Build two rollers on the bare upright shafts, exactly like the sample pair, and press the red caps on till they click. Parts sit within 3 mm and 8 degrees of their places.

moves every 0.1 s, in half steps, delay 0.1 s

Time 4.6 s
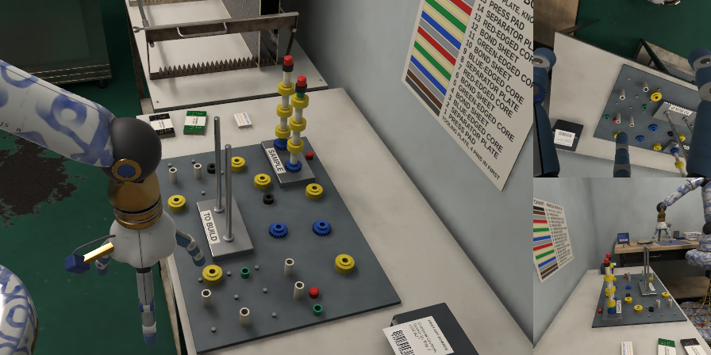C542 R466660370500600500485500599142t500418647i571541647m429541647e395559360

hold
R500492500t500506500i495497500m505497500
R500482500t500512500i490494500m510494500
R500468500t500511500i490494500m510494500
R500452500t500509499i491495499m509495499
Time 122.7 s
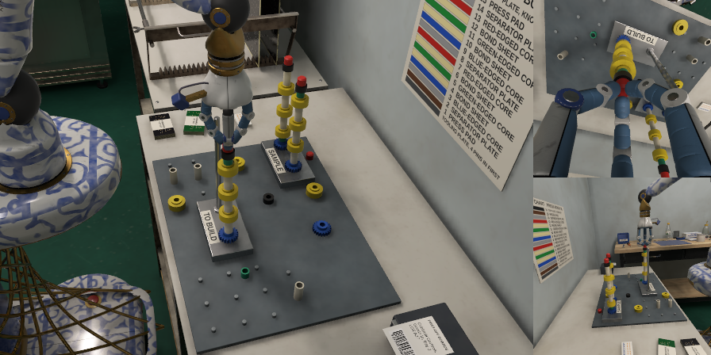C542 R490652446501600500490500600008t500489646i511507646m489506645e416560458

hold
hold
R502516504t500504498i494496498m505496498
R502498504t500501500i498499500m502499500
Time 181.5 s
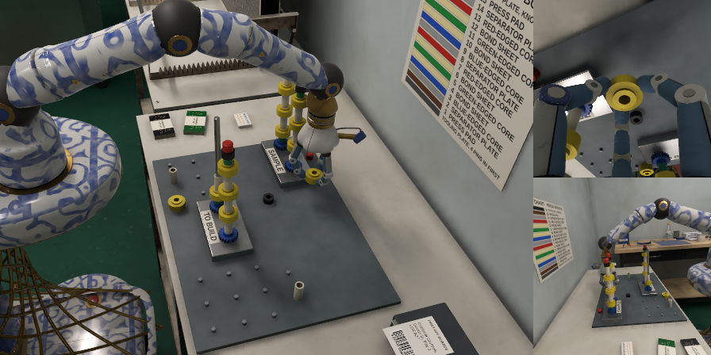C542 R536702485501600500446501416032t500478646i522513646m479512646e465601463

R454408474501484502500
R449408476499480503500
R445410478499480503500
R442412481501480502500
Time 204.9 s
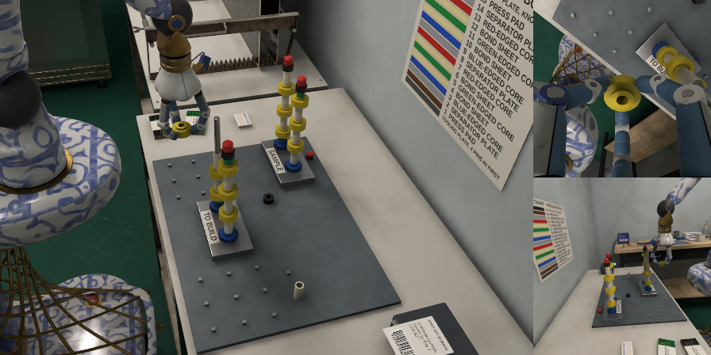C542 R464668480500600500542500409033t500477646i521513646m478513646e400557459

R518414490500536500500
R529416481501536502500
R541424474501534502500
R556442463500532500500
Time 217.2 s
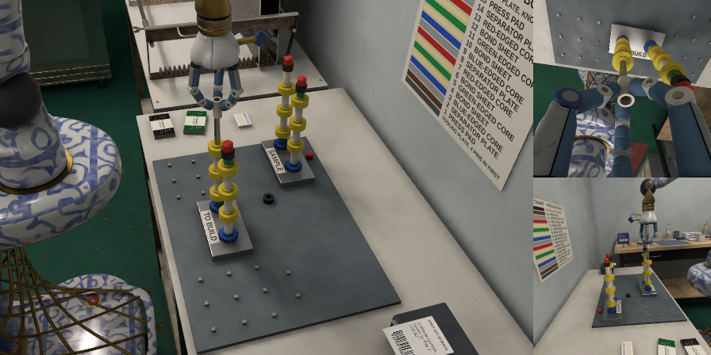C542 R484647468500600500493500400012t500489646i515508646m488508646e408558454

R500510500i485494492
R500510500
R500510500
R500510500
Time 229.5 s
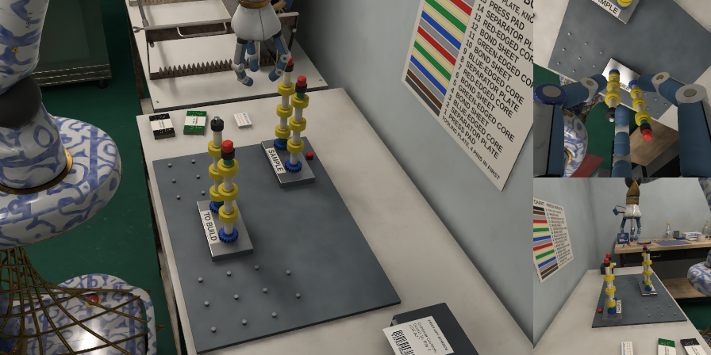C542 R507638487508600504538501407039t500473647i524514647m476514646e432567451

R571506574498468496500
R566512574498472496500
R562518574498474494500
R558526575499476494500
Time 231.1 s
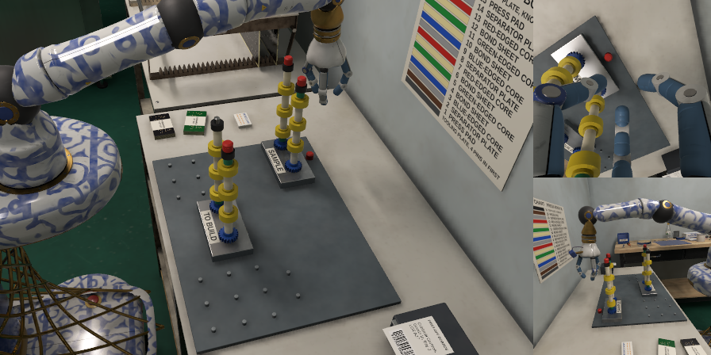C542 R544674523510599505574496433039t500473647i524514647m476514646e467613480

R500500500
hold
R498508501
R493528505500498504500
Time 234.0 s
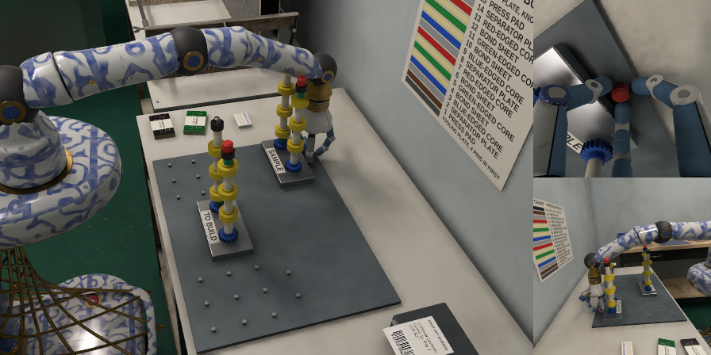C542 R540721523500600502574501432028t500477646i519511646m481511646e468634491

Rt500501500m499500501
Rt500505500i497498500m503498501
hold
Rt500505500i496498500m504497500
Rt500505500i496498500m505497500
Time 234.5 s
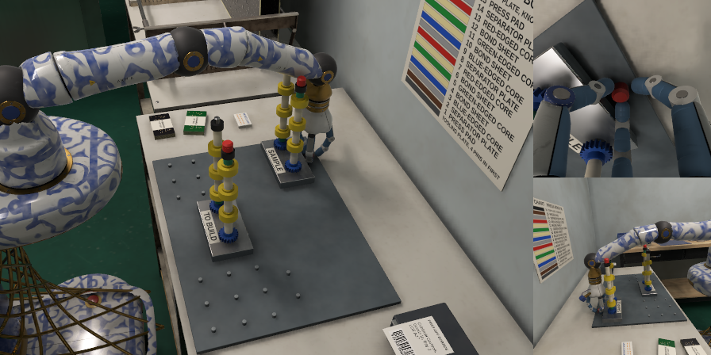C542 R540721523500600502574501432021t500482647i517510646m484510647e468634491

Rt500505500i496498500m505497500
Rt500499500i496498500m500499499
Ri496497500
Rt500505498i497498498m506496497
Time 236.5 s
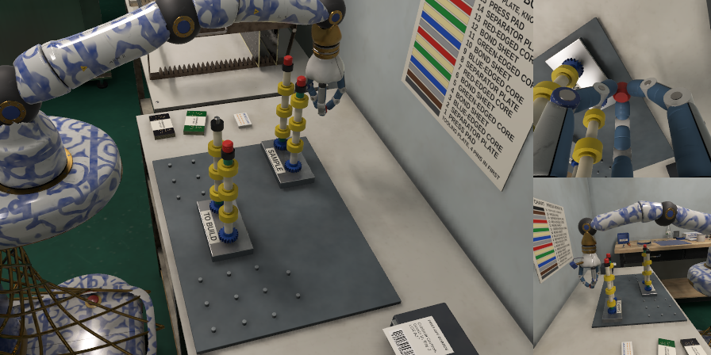C542 R543679524508600505574498433015t500485647i513508646m486509647e464613489

R479396496503502497500i491496496m511491494
R472398490501502497500i492496496
R466402477502506499500
R463410464503510501500t500510495i491495495m512491493
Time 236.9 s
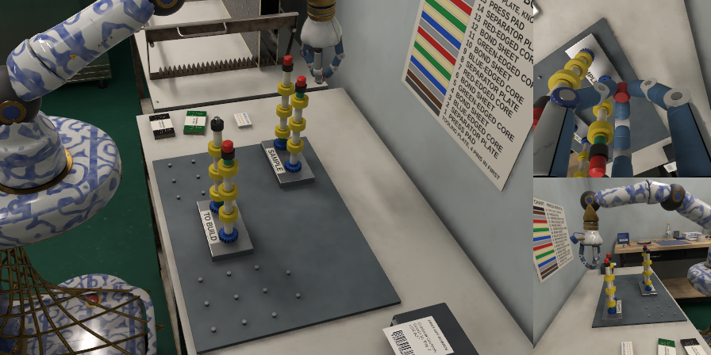C542 R538657522510599507572497430015t500485647i513508646m486509647e456596486

R458422446501516502500t500511495i490494495m513490492
R456436432501522502500t500512494i488493494m515489491
R453452425502526504500
R447462422502528504500
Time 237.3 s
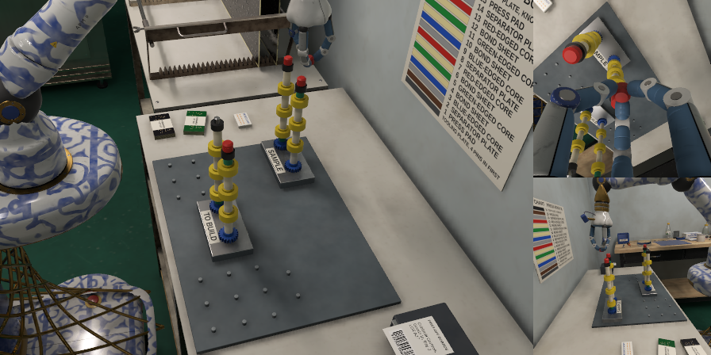C542 R528643508511599507560499420014t500485647i512508646m486509647e444579479

R441468423502532504500
R435470423502534504500
R430474423501534506500
R427482425501536506500
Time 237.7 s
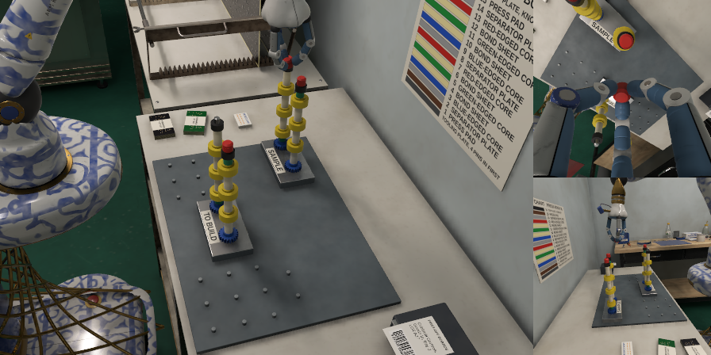C542 R514637491510599506539502408014t500485647i512508646m486509647e429567471

R426490427501536506500
R425500432499536507500
R423516437497536508500
R423532441496534510500
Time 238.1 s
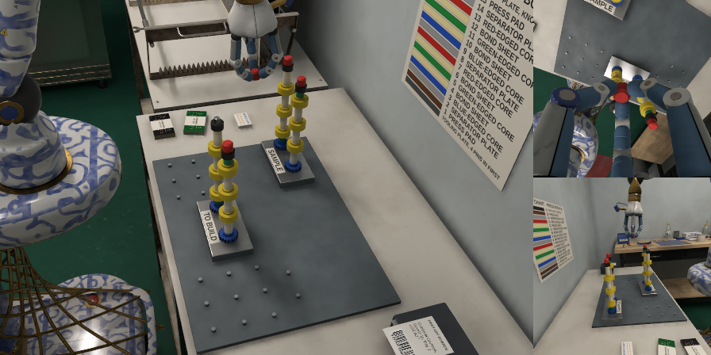C542 R497637476507600504513503401014t500485647i512508646m486509647e414560464

R429546452496528510500
R443554463496524510500
R463548479497516508500
R481536491498508505500
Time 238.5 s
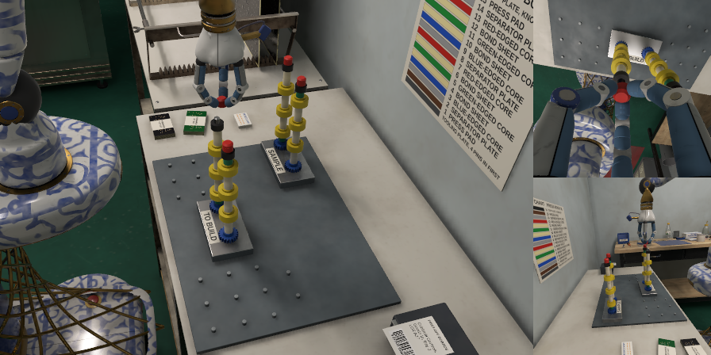C542 R485647468501600501495501400014t500485647i512508646m486509647e408558461

R492520497t500510495i491494495m513490493
Rt500508496i493495496m510492494
hold
hold
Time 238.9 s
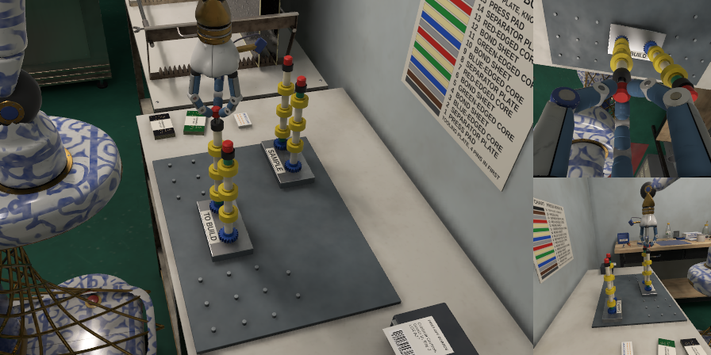C542 R484650468500600500494500400015t500485647i513507646m486509647e408558461

R502502499
R502504499
R502508499
R500510500
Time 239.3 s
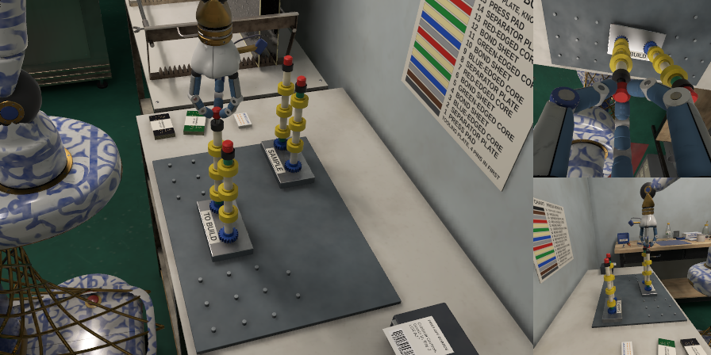C542 R484651468500600500494500400015t500485647i513507646m486509647e409558461

R499508498
R499508498
R500510500t499510496m511491494
R502512499t499511495i491494495m512491493
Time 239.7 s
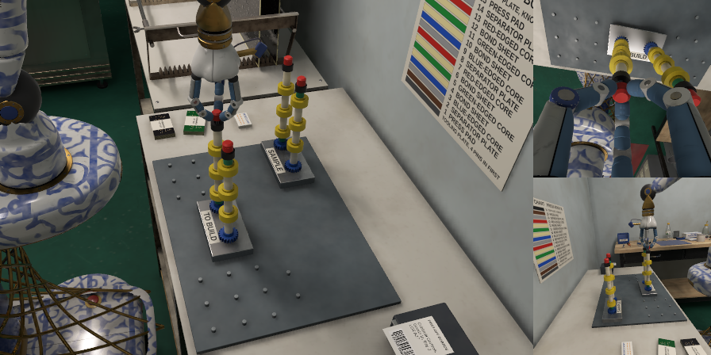C542 R484653468500600500494500400015t500485647i513507646m486508647e409558462

R501508497t499510496i492495496m511492494
Rt499509496i493496497m510492495
Rt499510496i492495496m512491494
Rt499512495i490494495m513491493
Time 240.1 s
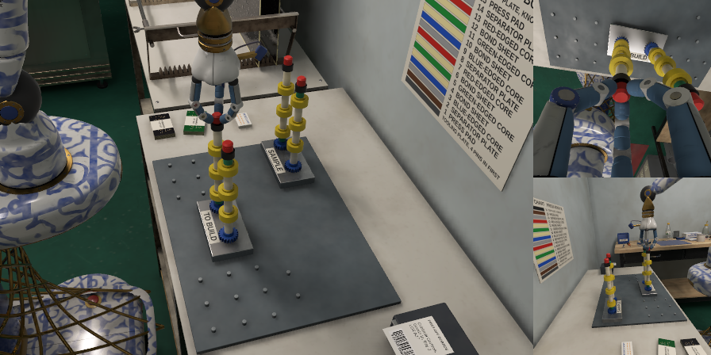C542 R484654468500600500494500400016t500484647i513507646m485508647e410559462

Rt499513494i489494494m514490492
Rt500506497i494497497m507495496
Rt500499500i501500500m500500501
Rm499500500
Rt500499500i502501500m499501500
R500498500t500498500m498501499
R500490500t500498500i503502500m498501500
R498484501t500495499i504503500m496502499
R497484503t500496499
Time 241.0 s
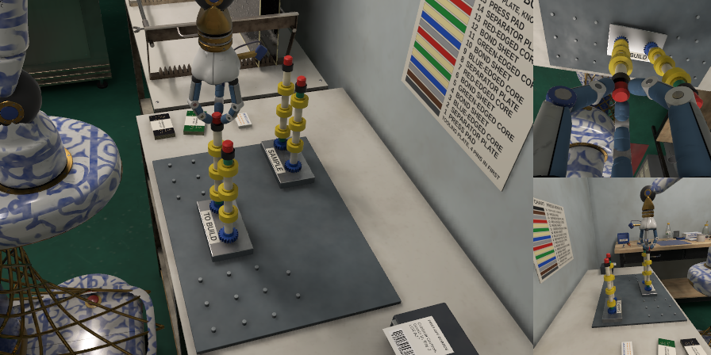C542 R484653467500600500494500400022t500481647i516509646m483510647e409558461

R498490505t500498500m498501500
hold
hold
hold
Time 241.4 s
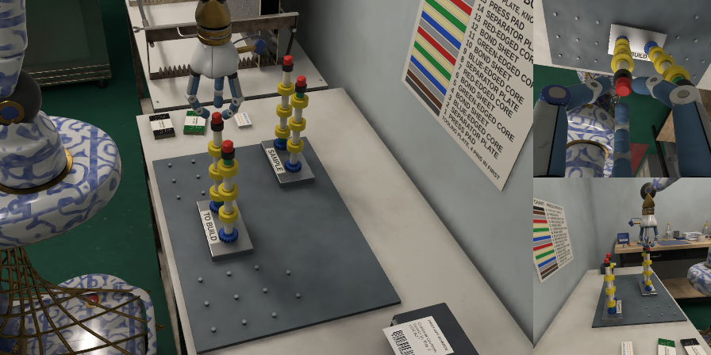C542 R483651468500600500494500400028t500478647i518511646m480511647e408558461

R500502500500502500500t500503500i499499501m503498500
Rt500506500i497498501m505497500
Ri496498501m505497500
Rt500506500i495497500m506497500
Rt500506500i494497500m506497500
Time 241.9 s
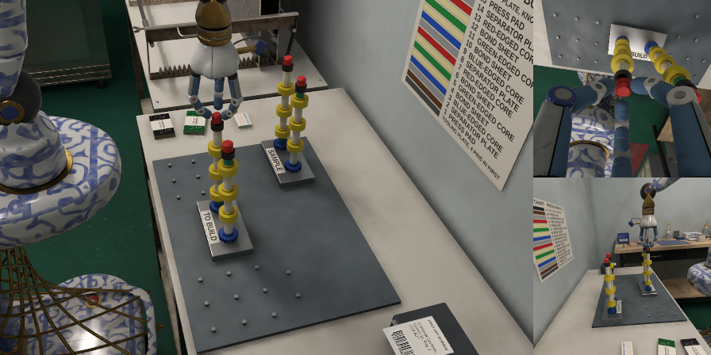C542 R483651468500600500493500400018t500483647i516509647m485508647e408558461

Rt500506499i494497499m506497499
Rt500506499i494497499m506497499
Rt500505500i499499499m501499499
Rt500505497i492495495m508495495
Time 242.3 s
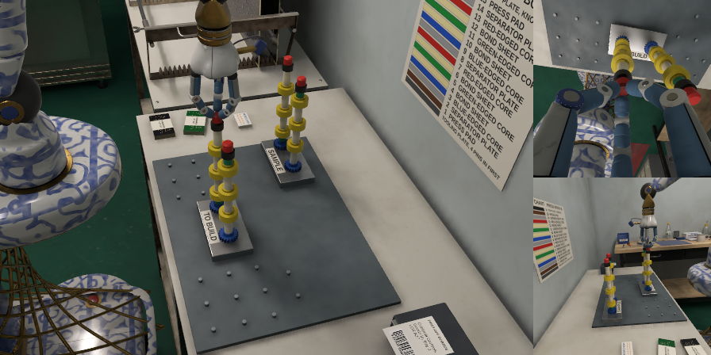C542 R483651468500600500493500400008t500490647i512506648m489506648e408558461

R500502500t500504497i491495495m509495495
R500506500t500505497i490495495m510495495
R500512500t500504498m510495495
R500520500t500505498i489494495m511494495
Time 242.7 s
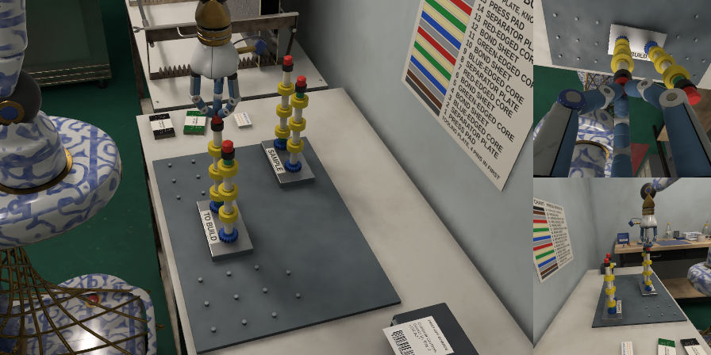C542 R483651468500600500493500400005t500492645i511506647m490505647e408558461

R500528500t500506498i488493494m512493494
R500534500t500503499i491495496m509495496
R502538499
hold
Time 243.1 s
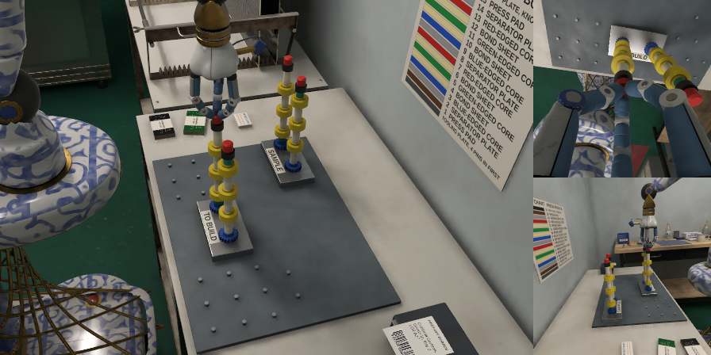C542 R483652468501600500493501400005t500493644i511506647m490506647e409558462

hold
R501518497
R501500497t500499501i495497497m505497497
R499498498t500491502i502501499m498501499
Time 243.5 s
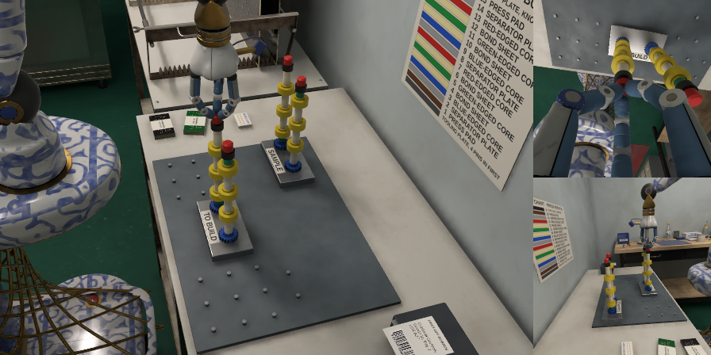C542 R483651468500600500493500400005t500492645i511506647m490506647e408558461

R500502500t500487502i507505500m492505500
R501504502t500486502i508506500m491506500
R501508502t500493501
R500512500t500498500i503502500m497502500
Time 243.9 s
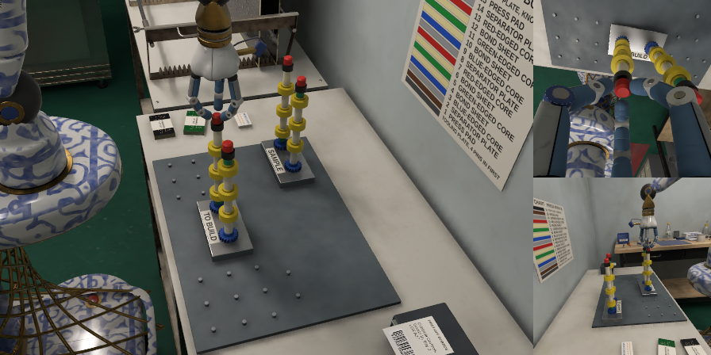C542 R483652468500600500493500400026t500478647i518511646m482510646e409558462

R500514500
hold
hold
R499500498
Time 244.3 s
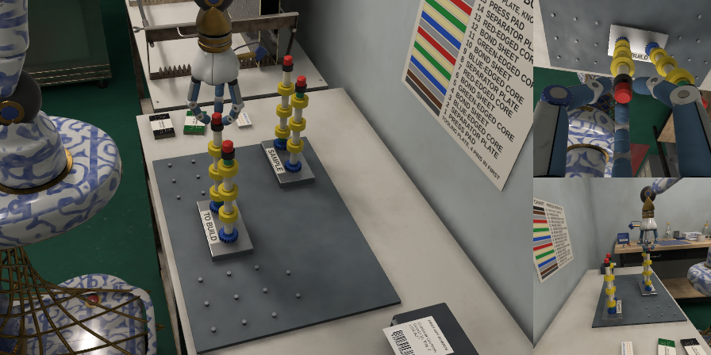C542 R483654468500600500493500400027t500479647i518511646m481511646e410559462

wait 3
Rt500505500i496498500m504498500
R500502500
Rt500505500i496497500m504498500
Rt500505500i496497500m504497500
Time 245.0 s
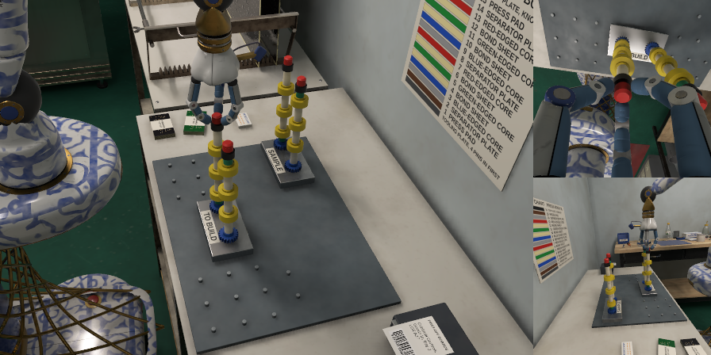C542 R483655468500600500493500400020t500483647i516510646m484509647e410559462

Rt500505500i496497500m504497500
Rt500502499i498498499m503498499
R500500500t500506496i492495495m508496495
Rt500510494i487493492m513493492
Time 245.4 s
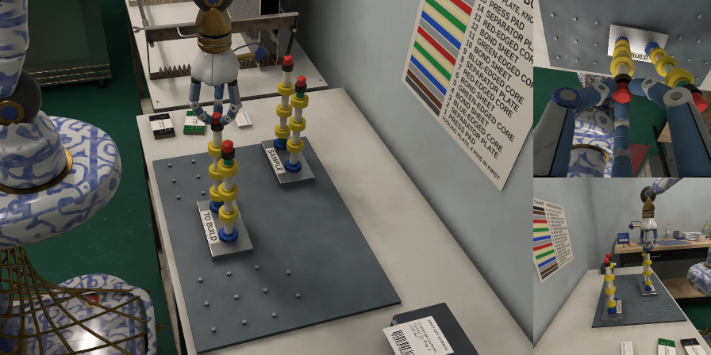C542 R483655468500600500493500400016t500485647i514508647m486508647e410559462

Rt500511494i487492492m513493492
Rt500510495
R500496500
R500494500
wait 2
R500496500t500507497i491494495m510495495
R500498500t500502499i497498499m503498499
Rt500499500i501500500m499500500
Rt500499500i501501500m499501500
R500494500t500498500i501501500m499501500
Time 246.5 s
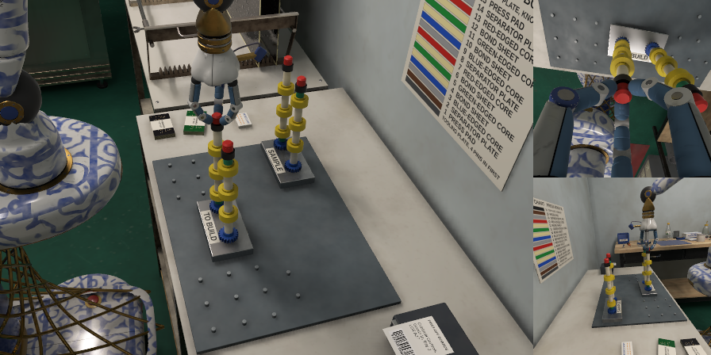C542 R484655468500600500493500400018t500484646i515509647m485508647e410559462

R500486500i502501499m498501499
R500470500t500494500i505502500m496503500
R500454500t500489500i510505500m491505500
R503430501t500484500i513507500m487508500
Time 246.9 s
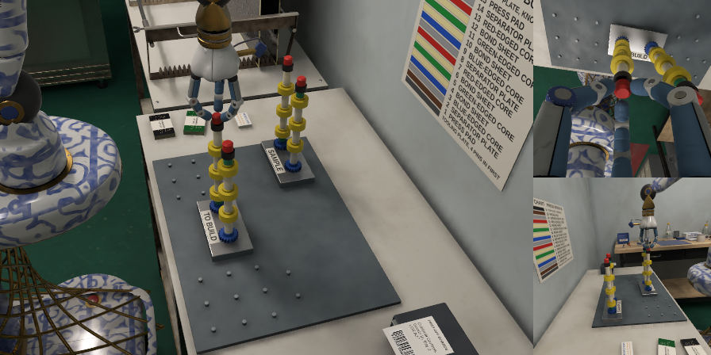C542 R484650468500600500493500400025t500480647i518511646m482511647e407558461

R510408502t500482500i516509500m485509500
R524402510t500485500i513508500m487508500
R538410517i509505500
R547438524
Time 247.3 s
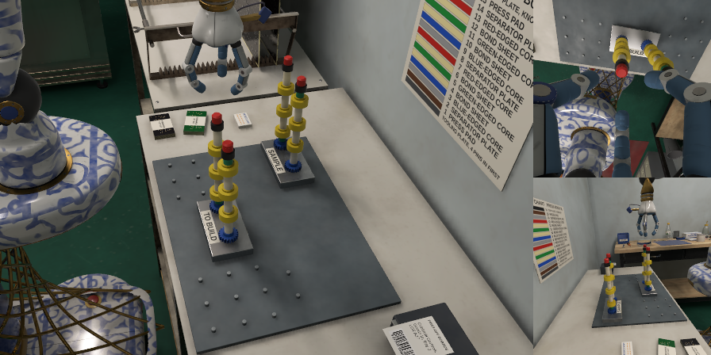C542 R487630469501600500493500400064t500459647i534520646m466520647e408558461

R548468525m498501500
R539500520
R527520512
R513516505
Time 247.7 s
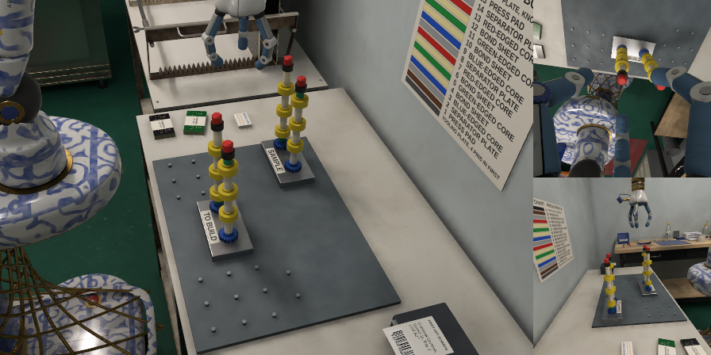C542 R496625474500600500493500400069t500457647i537521646m463521647e416560465

R503506503
hold
hold
hold
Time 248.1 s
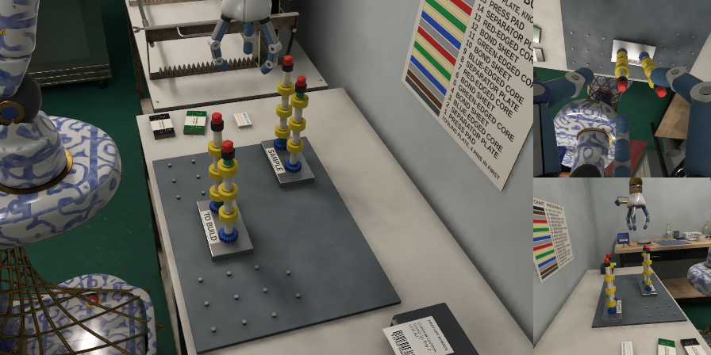C542 R497627475500600500493500400069t500457647i537521646m463522647e416561465

hold
hold
hold
hold
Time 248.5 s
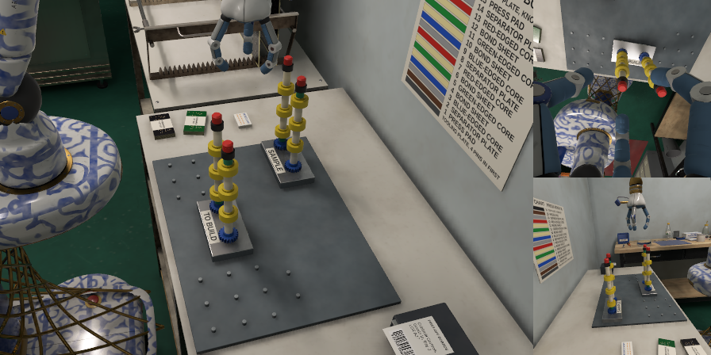C542 R497627475500600500493500400069t500457647i537521646m463522647e416561465

hold
hold
hold
hold
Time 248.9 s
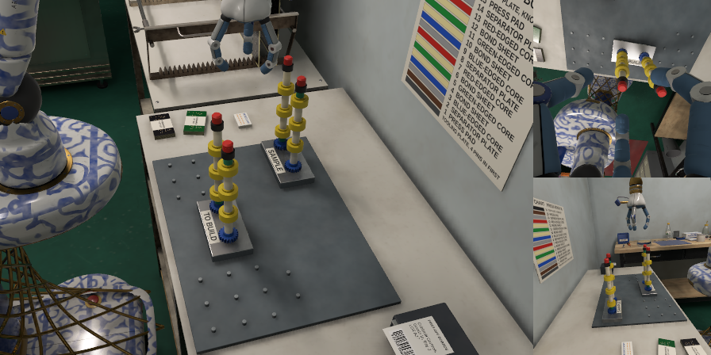C542 R497627475500600500493500400069t500457647i537521646m463522647e416561465

done
